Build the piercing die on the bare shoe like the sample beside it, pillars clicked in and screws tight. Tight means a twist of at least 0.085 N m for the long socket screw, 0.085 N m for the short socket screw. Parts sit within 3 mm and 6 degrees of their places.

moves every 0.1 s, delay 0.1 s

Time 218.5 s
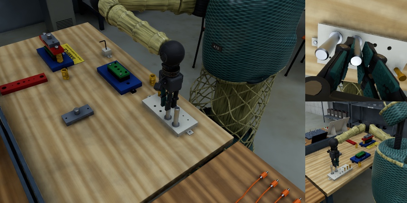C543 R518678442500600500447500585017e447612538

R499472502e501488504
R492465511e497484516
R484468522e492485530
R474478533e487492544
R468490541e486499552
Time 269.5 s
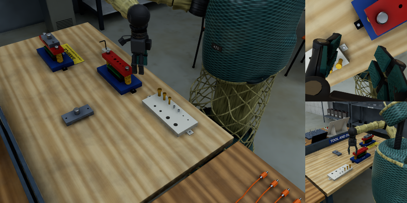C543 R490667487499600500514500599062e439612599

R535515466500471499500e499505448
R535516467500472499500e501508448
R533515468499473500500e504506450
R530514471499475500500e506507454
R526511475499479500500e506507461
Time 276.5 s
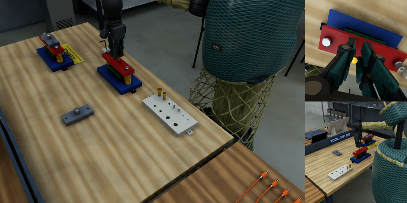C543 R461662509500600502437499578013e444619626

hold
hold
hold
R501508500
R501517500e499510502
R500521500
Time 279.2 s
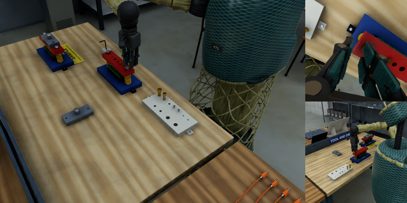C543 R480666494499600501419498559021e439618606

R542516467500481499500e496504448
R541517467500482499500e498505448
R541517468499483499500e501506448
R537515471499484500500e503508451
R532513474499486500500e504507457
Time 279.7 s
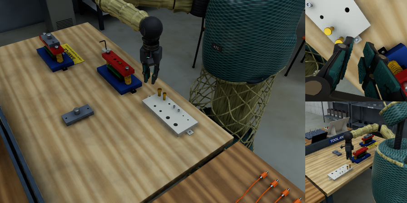C543 R502674476500600501404499529021e437619577

R525511479499489499500e504505468
R519508485499491499500e504505476
R513505491500494500500
hold
hold
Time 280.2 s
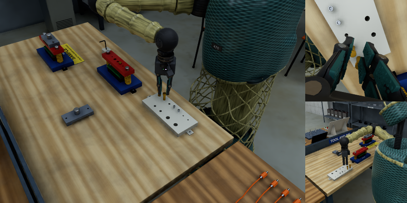C543 R514679466500600500400500509021e439622559

hold
R500500500
R500505501499500500504
R500514505
R500518506e498513505
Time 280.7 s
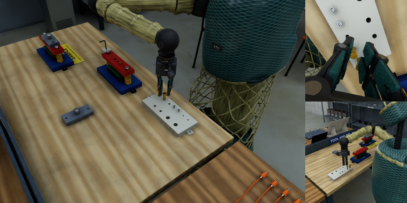C543 R515680466500600500400500509021e439622559

R501516503
R501511501
R501505500
hold
hold
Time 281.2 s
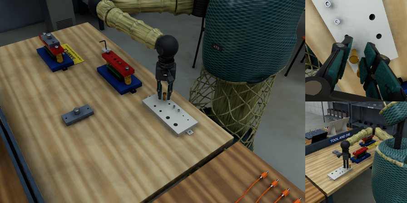C543 R515687468500600499400500509025e439626561

R500500500500500499475
hold
hold
hold
R500492499
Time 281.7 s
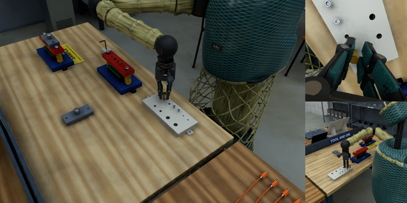C543 R515687468500600499400501509016e439627561

R500479499
R500466500e502482500
R500457501e502479502
R493458507501507500500e500477512
R481465516501518500500e498480527
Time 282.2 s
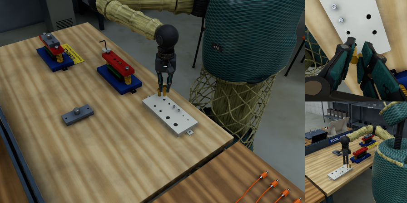C543 R515674468500600499400500509016e439619562

R473476524500528500500e496488540
R469483528500534500500e497492545
R467486528501537500500e498492547
R468487527501537500500e500493546
R468487528501537500500e502493546
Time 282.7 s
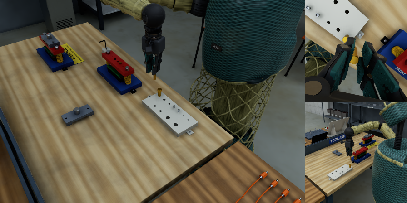C543 R500661480500600499419501558016e438612583

R468487528501537500500e503496545
R467487528500538500500e505497545
R467489528500537501500e506499544
R467492529501537501500e507500543
R467495530501538500500e509501541
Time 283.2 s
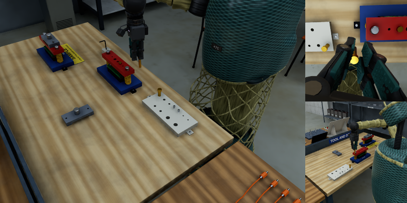C543 R483654496500600499476501597016e440610608

R466498529501538500500e509505540
R466500529500537500500e511505539
R469501528500535500500e511506535
R472501525501532501500e509507530
R478505519501523501500
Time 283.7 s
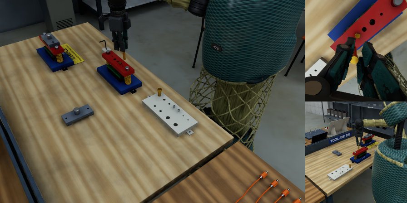C543 R465653512501600499544500590016e446613630

R486509512500511500500
R493508506500503500500
R498504502
hold
hold
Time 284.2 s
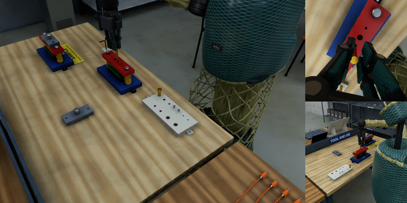C543 R457657518501600500563500578016e449615637

hold
R501503500501500501500
R501507499
R501508499
R501506499
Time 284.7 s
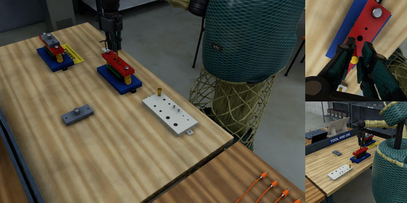C543 R458659518499600501562500578016e448616637

R501505500
R501505500
R500504499
R500504499
hold
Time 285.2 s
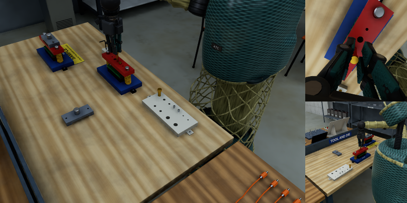C543 R458662518500600501562500578016e448616637

hold
hold
R501509500
R501518500
R500522500e499511501
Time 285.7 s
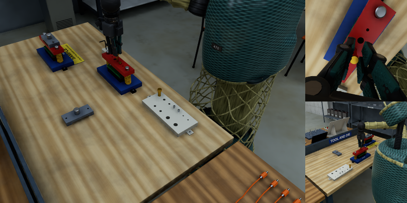C543 R458665518500600501562500578016e448617637

R500520500
R501513500
R501506500
R501504500
R500504499
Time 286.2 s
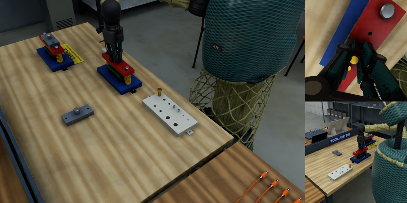C543 R458673518500600501563500578016e448621637

R500502499
hold
R501500500
hold
R501500500501500500512
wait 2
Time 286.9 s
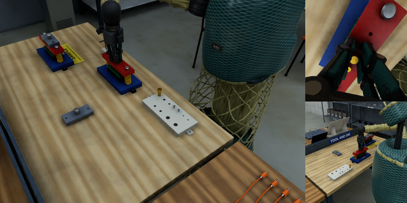C543 R458673518500600501563499578018e448621637

hold
R501498499
R503488498
R506478495
R517479486500498500500
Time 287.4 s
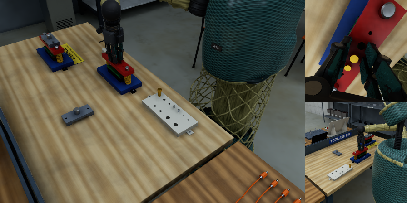C543 R458672518500600501562499578028e448620637

R529488477500496500500e490493472
R536495470500494500500
R539499468499494500500
R540500469499494500500e490491458
R540502470500493499500e491493454
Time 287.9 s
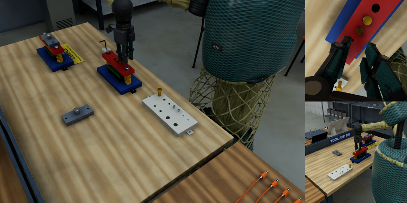C543 R473666505499600501556500583028e443614621

R538508469500493499500e491496455
R536514470499494500500e493499455
R535519473499494500500e495503455
R533520475499494499500e497504457
R528519478500495499500e497506463
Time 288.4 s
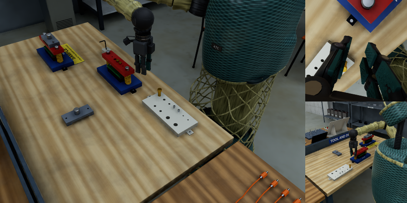C543 R493671489499600500546500589028e438612596

R523516482500496499500
R517512486499497500500
R513508490499497500500
R508504495
hold
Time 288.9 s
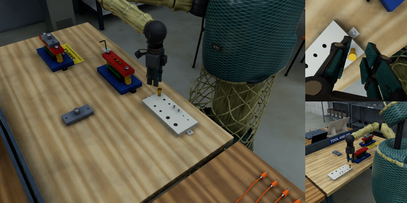C543 R505679480499600500539500592028e438614580

R500500500
hold
R501502499
R504509499e499507497
R506517498e499511493
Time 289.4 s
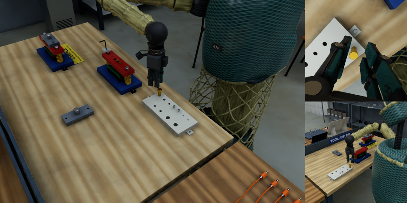C543 R505680480500600500539500592028e438614579

R504518498e499511494
R502514499
R501507500
R501502500
hold
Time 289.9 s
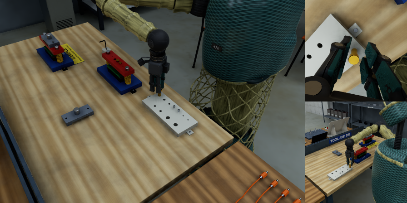C543 R507687479500600500539500592028e437619576

hold
R500500500500500500472
hold
hold
hold
R500497499
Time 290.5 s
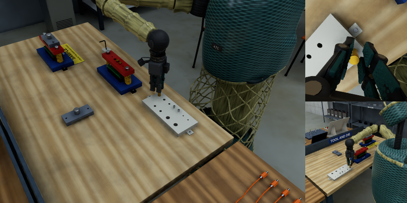C543 R507687479500600500539500592019e437619576

R500486500
R498473501e501487506
R491464507500501500500e501485517
R482461515500502500500e501484530
R474463522500502500500e502487539
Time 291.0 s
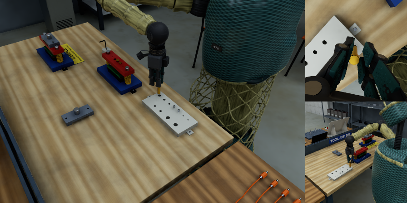C543 R506679480500600500539500592019e438614580

R469466526500503500500e503490546
R467467527500503500500e505492547
R466468527501503500500e506494544
R464473528501504500500e507498544
R462479530501504500500e508501545
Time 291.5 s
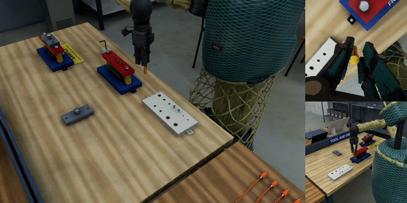C543 R489658494500600499544500590019e440609604

R460488532501503501500e508508546
R459496534500503501500
R458501533500503500500
R460501532501503500500
R465501528501503501500e510513532
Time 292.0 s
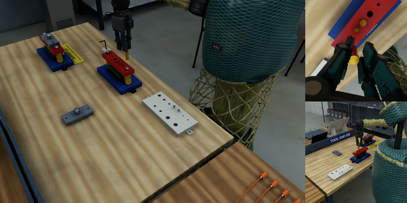C543 R467653512501600499550500587019e446612629

R472503523501503501500
R481508516
R489510509
R495507503500500501500
hold
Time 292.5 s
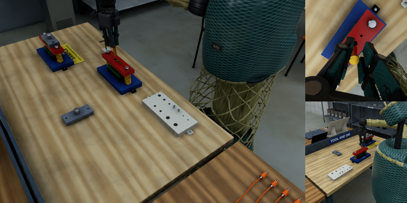C543 R454656523500600500553500585019e450617641

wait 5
R501499499
hold
hold
hold
R501504500
R501508500501500501500
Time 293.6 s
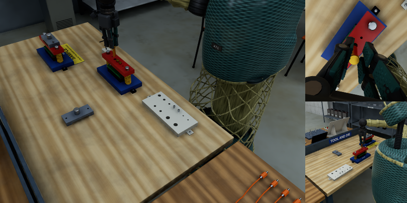C543 R453656523500600500553500585019e450617642

R501508499
R501506499
R501505500
R501505500
R501505499
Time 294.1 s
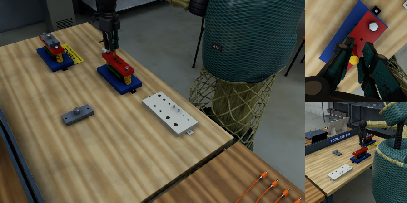C543 R454660523499600501553500585019e450618642

R500504499
hold
R501500500
hold
hold
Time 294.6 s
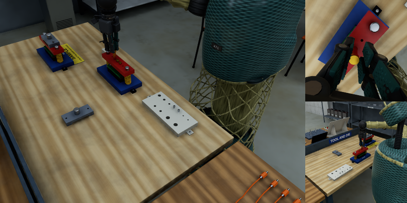C543 R454662523499600501553500585019e450619642

R500508500
R500517500
R500522500
R501520499e499510499
R501514499e500506500
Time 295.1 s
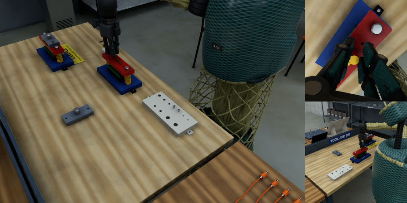C543 R453668523499600501553500585019e450620642

R501507500e501501500
R501503500e500503499
R501502500e500501500
hold
hold
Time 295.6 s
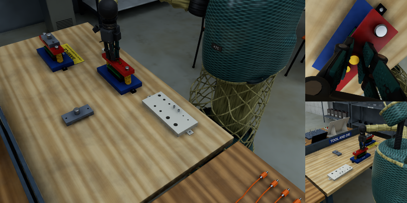C543 R454673523499600501553500585019e450622642

hold
R500501500500500500510
R500501500500500500507
R500500500
hold
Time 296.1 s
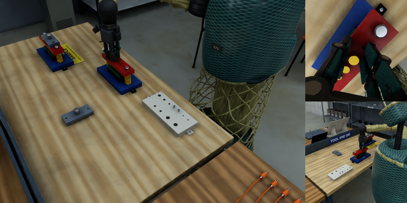C543 R454674523499600501553500585026e450622643

R501497499
R500485497
R498475493500499500500
R492480480500493500500
R486492466501486500500e485496466
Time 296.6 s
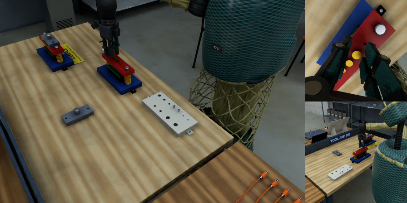C543 R453667521499600500551500586026e450620641

R482503458501483500500
R482508458500482500500
R482510459499481500500
R482510458499480500500e489503460
R482511458499481501500e491503461
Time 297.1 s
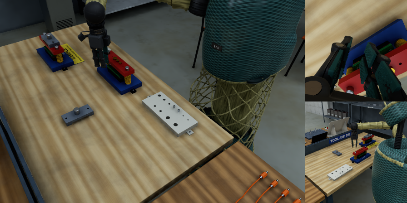C543 R443669499500600501520499598026e442618621

R482512459499481501500e492504460
R483511459499481501500e493504461
R483511458499481500500e494504459
R482512459500481500500e496504460
R482512459500480501500e497505459
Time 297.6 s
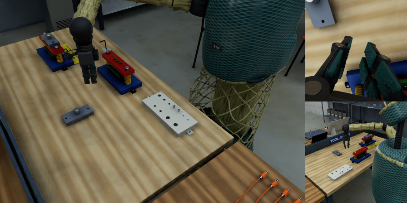C543 R433675476501600501484500599026e438620599

R482512459499481501500e499504461
R482511459499481501500e500505459
R483511462499482501500e501506462
R485509466499484501500e502504466
R489507473499487501500e502505472
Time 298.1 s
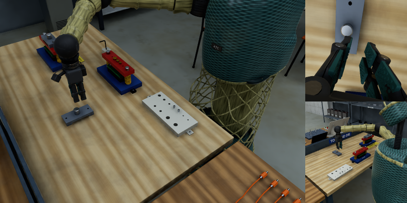C543 R423681455500600500452500587026e437623576

R492505480499491501500
R495503490
R499501497500499500500
hold
hold
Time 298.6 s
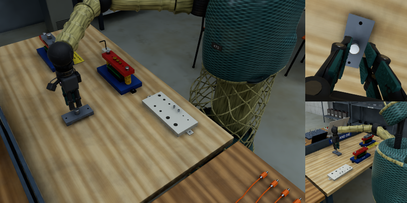C543 R420683448501600500442500582026e438624567

R502511500500499501540
R503522500500499501540
R503527500500500500540e500514501
R502525500500500500520e499515501
R502520500
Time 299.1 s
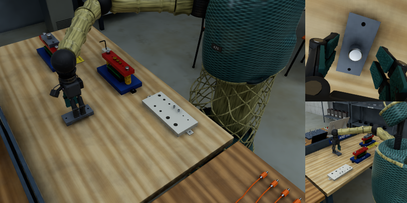C543 R421693448500600500442500581072e438627567

R501513499
R502510500
hold
hold
hold
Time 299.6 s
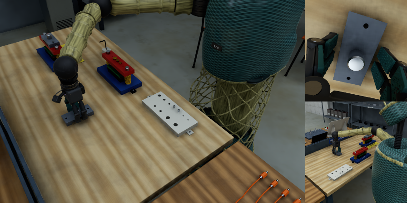C543 R421698448500600500441500581072e438630567

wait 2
R500500500500500500460
R500500500500500500460
R500500500500500500460
hold
R501499500
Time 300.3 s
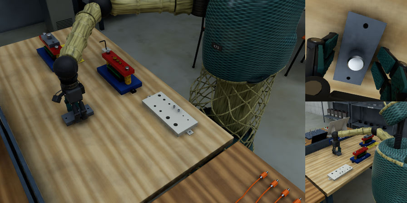C543 R421698448500600500441500581071e437630567

R501499500500500500460
R501499500500500500490
R501499500500500500490
R501493501500500500490
R502481503
R506469510500505500500e499488513
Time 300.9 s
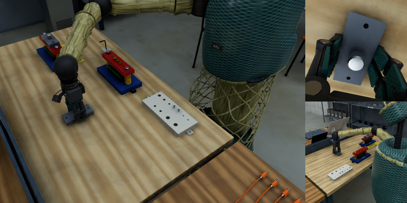C543 R421697448500600500441500581056e437630567

R513466521499513500500e498487525
R518467532500521500500e498487535
R521471538500526500500e498489538
R523474541500528500500
R524476542500529499500
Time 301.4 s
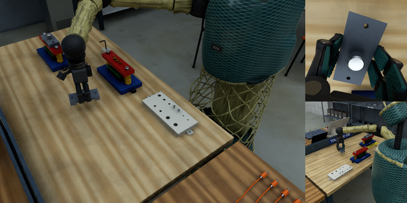C543 R429682463499600499472500596056e437624581

R524476541500529499500e502492540
R523476541500529500500
R523476542501529499500
R524476542501528499500e507493539
R524476541500528500500
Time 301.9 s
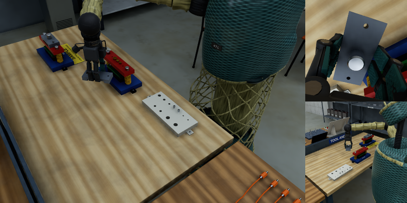C543 R441672483499600499520501598056e438618604

R523478541500529500500
R523480542500529499500e510496540
R524486542500527499500
R522492538500524499500
R518498532501520500500
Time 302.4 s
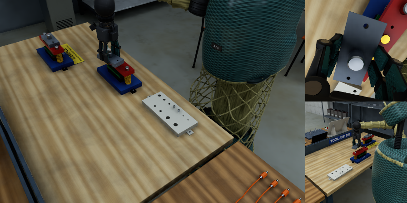C543 R454663508499600499570501572056e444616626

R513503523501514500500
R508508513
R504508505e501509506
R502503501e500505503
R501498500
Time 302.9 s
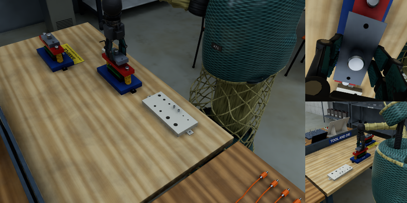C543 R459667517500600500580500560056e448619636

hold
hold
hold
R501502500
R502506500
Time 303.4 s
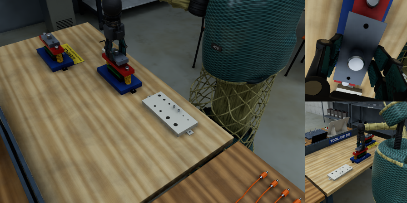C543 R459667517500600500580500560056e448619636

R502506500
R501504500
R501502499
R501500499
R501499500
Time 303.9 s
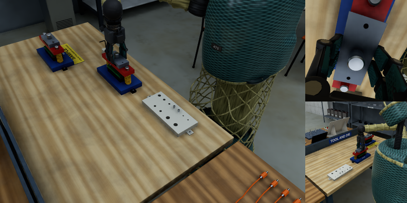C543 R459672517500600500580500560056e448620636

R500500500
hold
hold
R500497500500500500500
hold
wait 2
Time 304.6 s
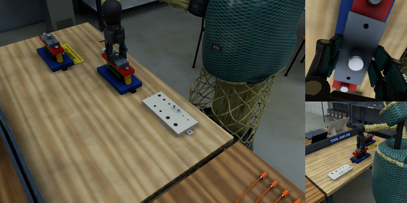C543 R459672517500600500580500560056e448620636

R501500499500500500510
R501500499500500500506
R501501499
R501502500500501501500
R501501500
